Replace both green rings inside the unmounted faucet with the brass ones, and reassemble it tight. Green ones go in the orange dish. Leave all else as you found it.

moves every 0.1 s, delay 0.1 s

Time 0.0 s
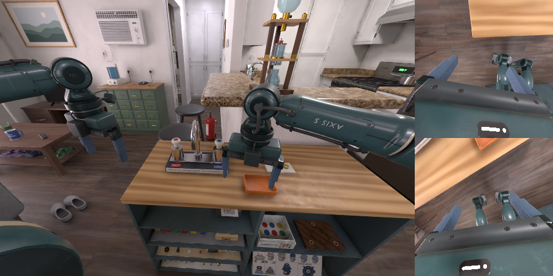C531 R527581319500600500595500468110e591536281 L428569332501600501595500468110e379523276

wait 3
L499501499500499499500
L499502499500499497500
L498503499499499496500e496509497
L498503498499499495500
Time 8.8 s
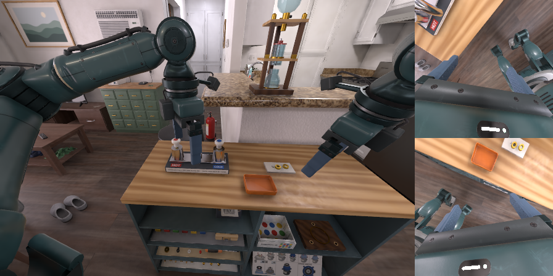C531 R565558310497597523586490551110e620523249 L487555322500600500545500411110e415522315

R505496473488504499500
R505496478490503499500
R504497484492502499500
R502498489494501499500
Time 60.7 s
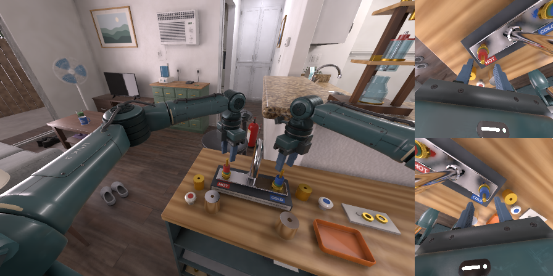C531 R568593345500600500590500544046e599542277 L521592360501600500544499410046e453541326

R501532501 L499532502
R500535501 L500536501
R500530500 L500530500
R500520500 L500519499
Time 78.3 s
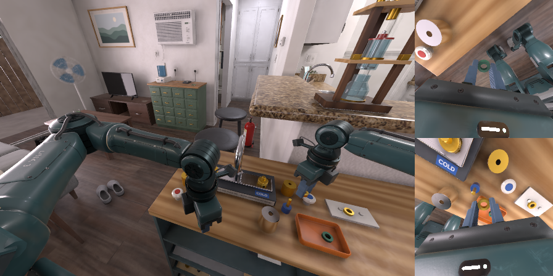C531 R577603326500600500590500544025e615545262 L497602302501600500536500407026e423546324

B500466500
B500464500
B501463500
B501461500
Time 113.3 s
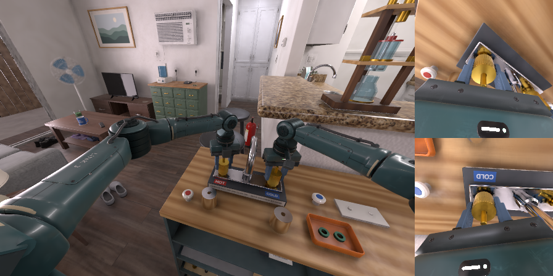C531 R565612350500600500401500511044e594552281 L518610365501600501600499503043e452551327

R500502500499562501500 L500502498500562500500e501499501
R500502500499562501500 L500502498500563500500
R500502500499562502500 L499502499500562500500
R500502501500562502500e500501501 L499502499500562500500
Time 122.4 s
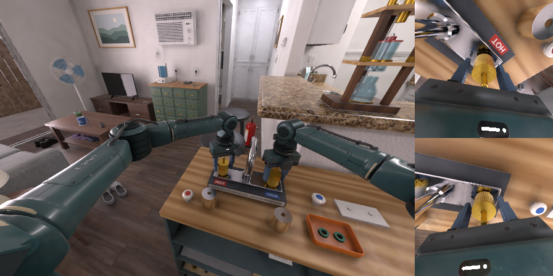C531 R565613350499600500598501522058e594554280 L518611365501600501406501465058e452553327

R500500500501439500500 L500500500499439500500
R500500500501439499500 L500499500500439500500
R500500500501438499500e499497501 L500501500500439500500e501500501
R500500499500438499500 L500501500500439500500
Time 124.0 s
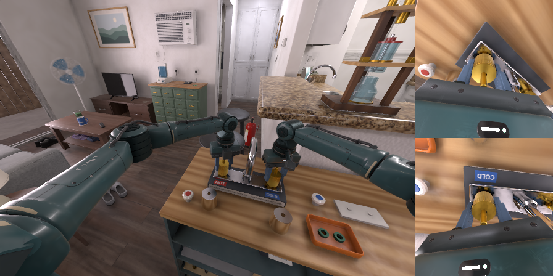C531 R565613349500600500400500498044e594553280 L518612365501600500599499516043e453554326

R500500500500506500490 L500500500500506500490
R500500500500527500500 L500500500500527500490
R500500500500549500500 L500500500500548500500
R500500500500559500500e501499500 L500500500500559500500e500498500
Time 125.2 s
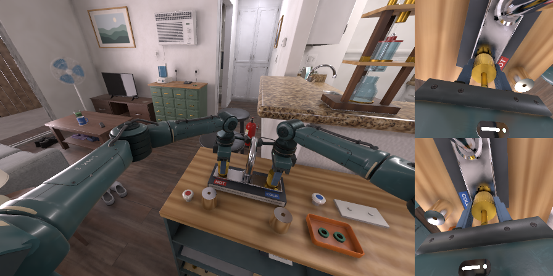C531 R565613349500600500540500592044e594553280 L518611365501600501474501404043e452553327

R500500500499561501500 L501500500499561500500
R500500500499562501500 L500500499499561500500e500497500
R500500500499562501500 L500500499500562500500
R500500500499561501500 L500500499500562500500
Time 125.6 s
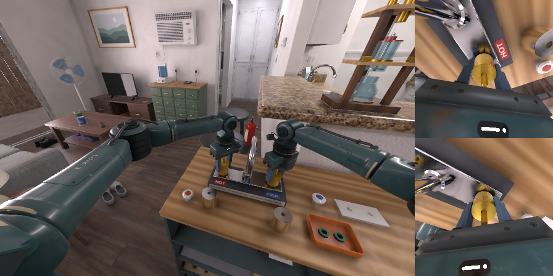C531 R565612349501600500596499528044e594553280 L518611365501600501409501458043e452552327

R500500500499561502500e500499500 L501500500500562500500
R500500501499562502500 L501500500500562500500
R500500501500556502500 L500500500500556500500
R500500501500535501500 L500500500500534500500
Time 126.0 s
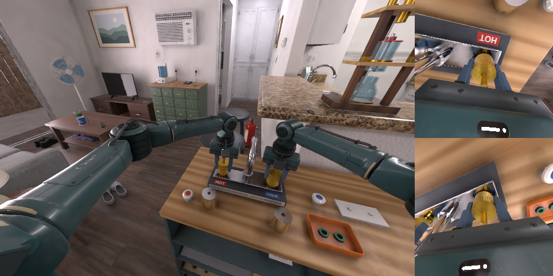C531 R565613349501600500584499445044e594553281 L518611365501600501410501543043e452553327

L500500499500513500500
hold
hold
R500500500500500500500
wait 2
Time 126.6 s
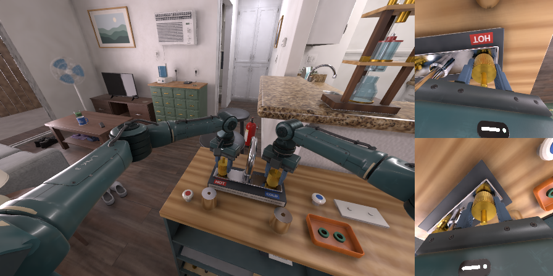C531 R565613349501600499570499429044e593554280 L518611365501600501420500561043e452553326

hold
R500500500500500500514 L500500500500500500515
hold
L500500500
hold
R500500500500497500500 L500500500500497500500
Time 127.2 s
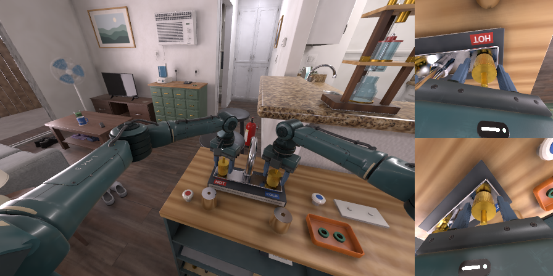C531 R565613349501600500570499429058e593554281 L518611365501600501421501561058e452553326

R500500500500477501500 L500500500500478500500
R500500500500455501500 L500500500500455500500
R500500500501442501500 L500500500500442500500
R500500500501439500500e501497500 L499500500499439500500e499498500
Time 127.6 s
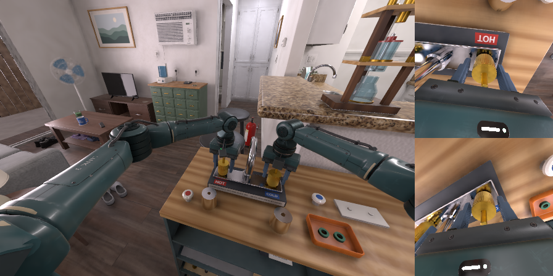C531 R565613349500600499589500454058e593554280 L518611365501600501406501534058e452554326

R500500500501439500500 L499500500499439500500
R500500500500439499500 L500500500500438500500
R500500500500439500500 L500500500500438501500
R500500500500439500500e499497501 L500500500500439501500
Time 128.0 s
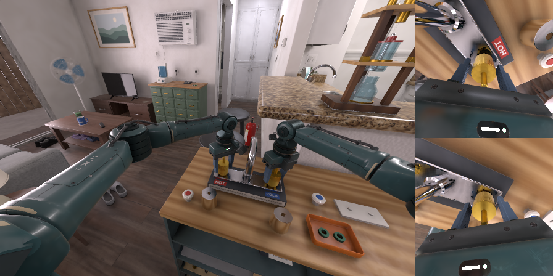C531 R565613349500600500592500538058e594554280 L518611365501600500414501449058e452554326

R500500500501438500500 L500500500500439500500e501498501
R500500500501438500500 L501500500500439500500
R500500500501438500500 L500500500500438500500
R500500500501439499500e500498500 L500500500500439500500
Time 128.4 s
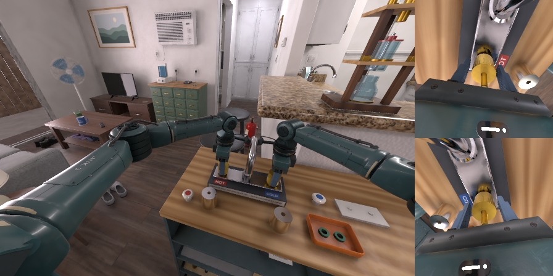C531 R565612349499600500529500596058e594553280 L518611365501600501484501401058e452553326

R500500500501439499500 L499500500500439500500
R500500500501439500500 L500500500500439500500
R500501500500439500500e500498500 L500501500499438500500
R500500500500439500500 L500500500500439500500e501499501
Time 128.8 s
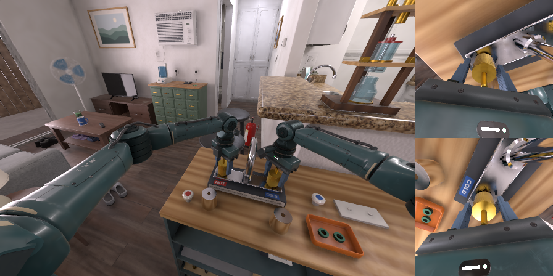C531 R565613349500600500445500584058e594554280 L518612365501600501566500424058e452555326

R500499501501439500500 L500500500500439500500
R500499500501441500460 L500499500500442500460
R500501500501460500460 L500501500499460500460
R500501500500484500460 L500500500500483500460
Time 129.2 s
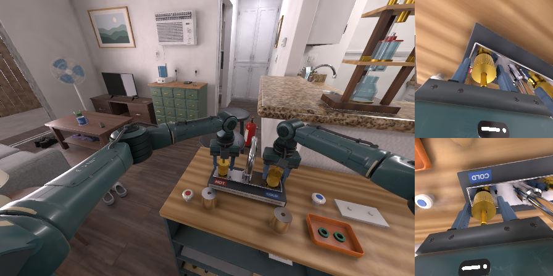C531 R565612350500600500401500513058e594553280 L518611365501600501600499501052e452555326

R500500500500497500460 L500500500500497500460
R500499500500500500490 L500500500500500500490
R500499500500500500490 L500500500500500500490
R500499500500503500490 L500500500500503500490
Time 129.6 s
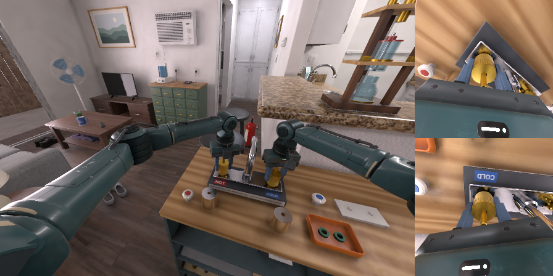C531 R565613349500600500400500498043e594553280 L518611365501600500599499516044e452556326

R500499500500522500500 L500500500500523500500
R500499500500545500500e500498500 L500500500500545500500e500496500
R500499500499558501500 L500500500500558500500
R500499500499561501500 L500500500500560500500
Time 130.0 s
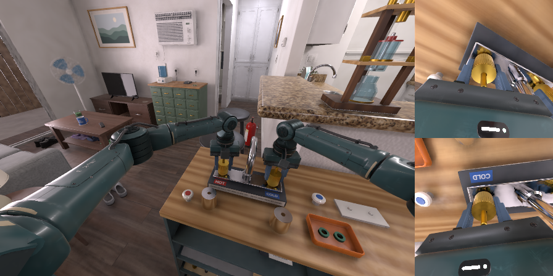C531 R565613349500600500404500529043e594553280 L518611365501600500599499484044e452555326

R500499500499561501500e500500500 L500500500500561500500
R500499500500561501500 L500500500500562499500
R500499500500561501500 L500500500500562499500e500496501
R500499500500562501500 L500500500500561499500
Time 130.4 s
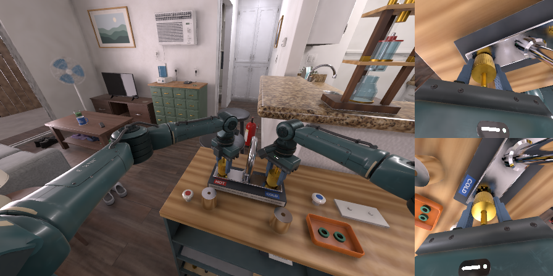C531 R565613349500600500460500592043e594553280 L518611365501600500551500414044e452555326

R500499500499562501500 L500500500500561499500
R500499500499561501500e499500501 L500500500500561499500
R500499500499561501500 L500500500500561499500
R500499500499562500500 L501500500499562499500
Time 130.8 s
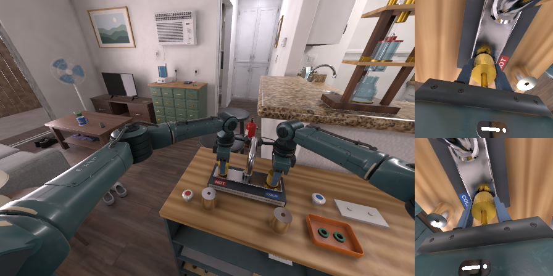C531 R565613349500600500545500589043e594554280 L517612365500600501467501405044e452554326

R500499500499562501500e499500500 L501500500499562499500e500497501
R500499500499561501500 L500500500499562499500
R500499500499561501500 L500500500499561500500
R500499500499562501500e499500501 L500500500500561500500
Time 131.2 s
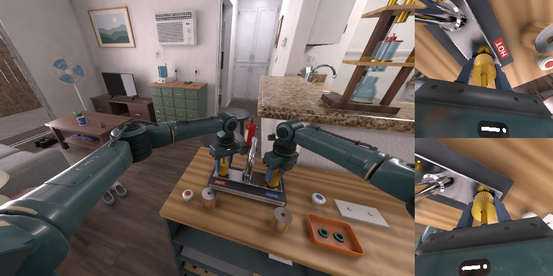C531 R565613349500600500597500522043e594554280 L518612365501600501406501465044e452553326

R500499500499562501500 L500500500499561500500
R500499500499559501500 L500500500499559500500
R500499500500539501500 L500499500500540500500e499496500
R500499500500516501500
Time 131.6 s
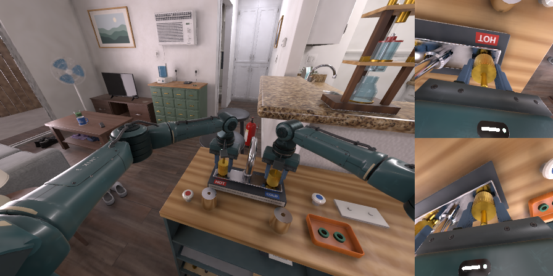C531 R565613349501600500580499440043e593555280 L518612365501600501412500548044e452554326

L500499500500503500500
hold
hold
R500499500500500501515 L500499500500500500514
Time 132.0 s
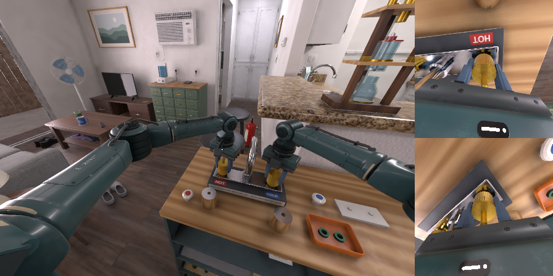C531 R565613349501600499571499429043e593555280 L518612365501600501420500560044e452553326

hold
hold
hold
R499501500500497501500 L500501500499497500500
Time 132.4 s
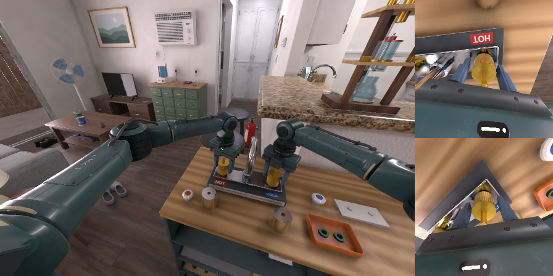C531 R565613349500600500571500429058e593555280 L518611365501600501420500560058e452553327

R500501500500478500500e500498500 L500501499500478500500
R500501500501455500500 L500500499500455500500
R500500500501442500500 L500500500500442500500
R500500500501439500500e501496500 L500500500500439500500
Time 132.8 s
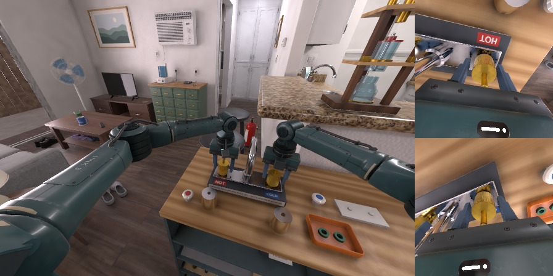C531 R565613349500600500593500464058e594554280 L518611365501600500403501523058e452553327

R500500500500439499500 L500500500500439500500
R500499500500439499500 L500500500500439500500e500500500
R500500500500439500500 L500500500500439500500
R500500500501439500500 L500500500500439500500
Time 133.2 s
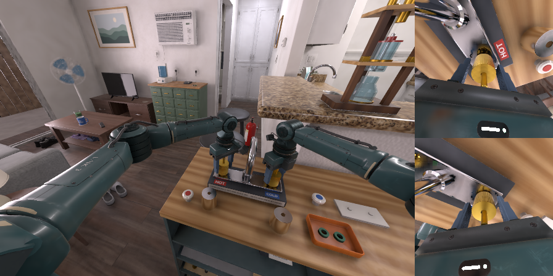C531 R565613349500600500587500549058e594554280 L518612365501600501420501440058e452554326

R500500500501439500500 L500501500499439500500e501501500
R500500500501438500500 L500500500499438500500
R500500500500439500500e499497501 L500499500500439500500
R500500500500439499500 L500500500500439501500e501499500
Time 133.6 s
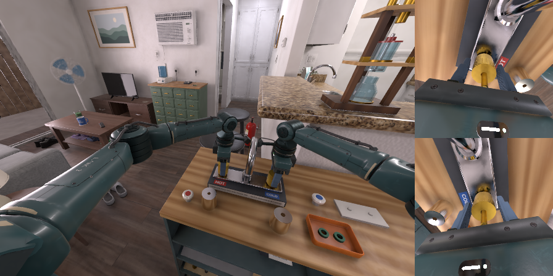C531 R565613349499600500519500598058e594554280 L518612365501600500495500400058e452555326

R500499500501439499500 L500500500500439500500
R500500500501438500500 L500499500500438500500
R500501500500438500500 L500501500500438500500
R500500501500438500500e500498500 L500500500499438500500e502500500
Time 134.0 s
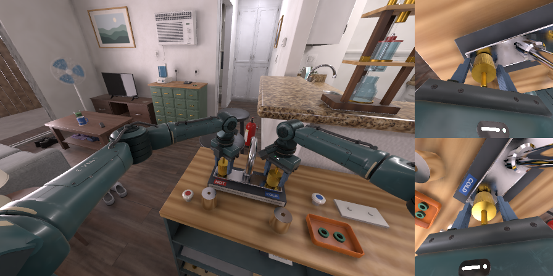C531 R565613349500600500436500577058e594553280 L517611365501600501574500432058e452555326

R500500500501439500500 L500500500500439500500
R501499500501442500460 L500499500500442500460
R500500500500461500460 L500500499500461500460
R500500500500484500460 L500500500500484500460
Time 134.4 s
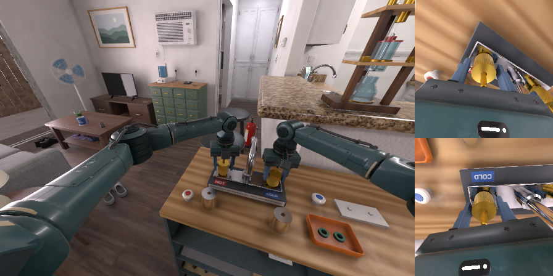C531 R565613350500600500400500505050e594553280 L518611365501600500600499509053e452556326

R500500500500497500460 L500500500500497500460
R500500500500500500490 L500501500500500500490
R500500500500500500490 L500501500500500500490
R500500500500503500490 L500501500500503500490
R500500500500522500500e501498499 L500501500500522500500
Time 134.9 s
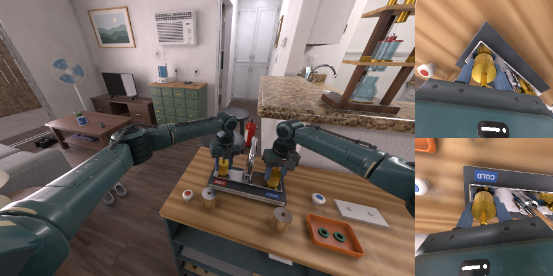C531 R565613350500600500400500498044e593553281 L518611365501600501599499516043e452556326

R500500500500545500500 L500501500500544500500
R500500500500557500500 L500501500500557500500e499495500
R500500500500560500500 L500501500500561500500
R500500500499561501500e500499500 L500501500500561500500
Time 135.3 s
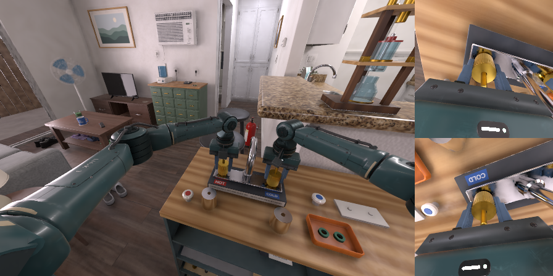C531 R565613350500600500412500548044e594553280 L518611365501600500594499465043e452555326

R500500500499561501500 L500501500500561500500
R500500500499560501500 L500501500500560500500
R499500500499561501500 L501501500500561500500
R499500500499561501500e500499500 L501501500500561500500e500497500
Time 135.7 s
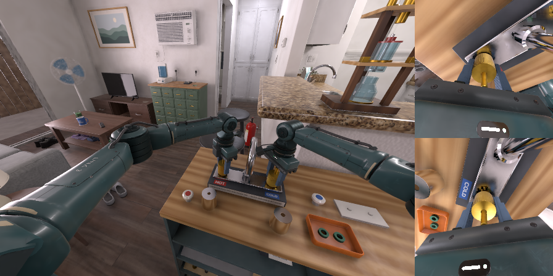C531 R565613350500600500480500598044e594554280 L517612365501600500533500406043e452555326

R499500500499561501500 L501501500500561500500
R499500500499561501500 L501501500500561500500
R499500500499561501500 L501501499500561499500
R499500501499560501500e498500501 L501501499500561499500
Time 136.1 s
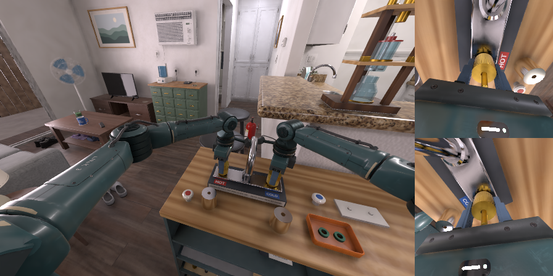C531 R565613349500600500562500578044e594554280 L517611365501600501449501414043e452554326

R499500501499558501500 L501501499500558500500
R500500501499539501500 L501500499500539500500
R500500501500517501500 L500500499500517500500
hold
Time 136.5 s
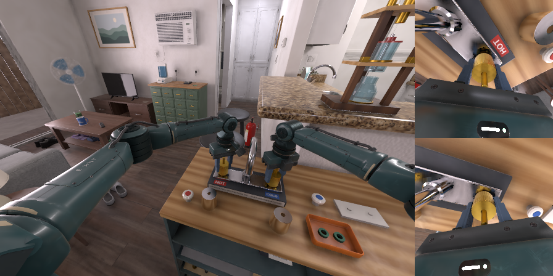C531 R565613349501600500599499516044e594554280 L518612365501600501404501471043e452554326

hold
R500500501500511501500 L500500499500511500500
R500500501500521501500 L500500499500520500500
R500500501500524501500 L500500499500522500500e501497501
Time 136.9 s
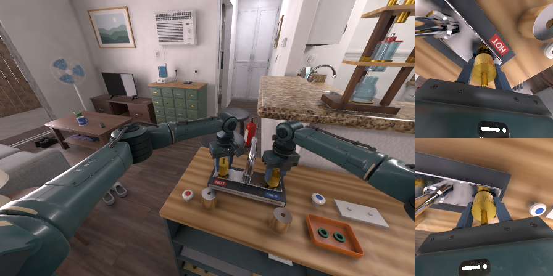C531 R565613349501600500599499512044e594555280 L517612365501600501403501474043e452554326

R500500501500519501500 L500500499499519500500
R500500500500513501500 L500500499500514500500
hold
hold
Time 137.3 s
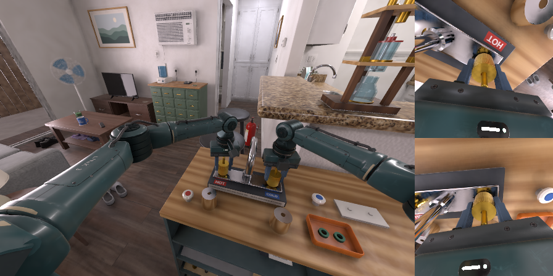C531 R565613350501600500599499483044e593555280 L518612365501600501400501501044e452554326

R500500499500502501514 L500500499500503500514
hold
hold
hold
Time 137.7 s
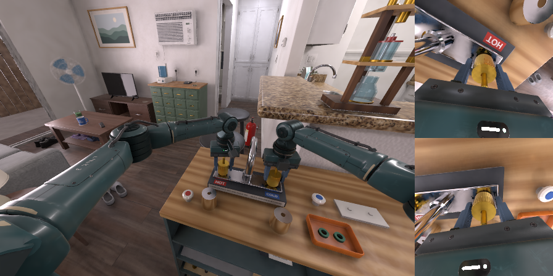C531 R565613349500600500598500482054e594555280 L518612365501600501400501503055e452554326

R499498500500499500500e500494501 L500500501500497500500
R500486501500493500500 L500497501500477500500
R500472501500486500500 L500494500500456500500
R500465501500482500500 L500492500500444500500e499495500
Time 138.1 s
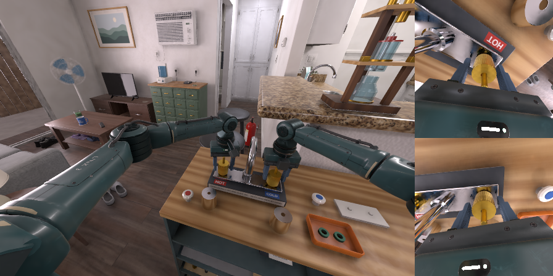C531 R565611350500600500599500485058e594553280 L518611365501600501400501491058e452554326

R500467498500481500514 L499490500500442500514e500493501
R498477488500482500500 L499476499500442500500e498487501
R497487477500482500500 L498462496500442500500e495483501
R496498469500482500500 L495456488500442500500e489481501
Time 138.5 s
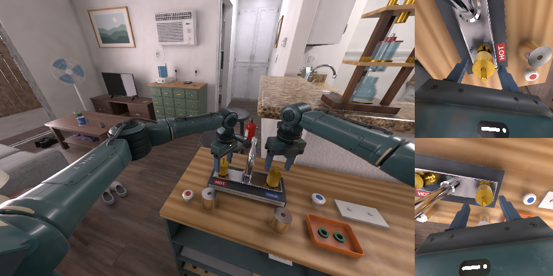C531 R565599348500600500599500511070e595547280 L517606365501600501438501422072e452551326

R496505468500482500500 L490462480499442500500e481483500
R495511468500482500500 L485479472499443500500e472492499
R495514469499483500500 L481497466499446501500e468499498
R495513470499489500500 L480513463500464500500
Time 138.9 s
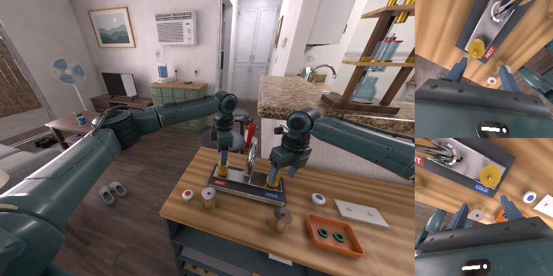C531 R563600335500600500593500536072e605548273 L514591357501600501515500401072e444545327

R495515470 L481523464500485500500
R496516470 L482531467
R496517471 L484534470
R497515476 L487531476
